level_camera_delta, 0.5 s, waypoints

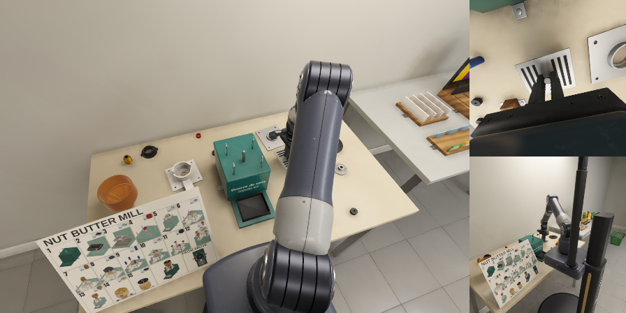R 228 782 601, 1 100 0, -37 0 93, 13. Base. Head -17 53. Camera 850, 0 80 61, 100 0 0

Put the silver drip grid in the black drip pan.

R583458381500439501496 B500500500
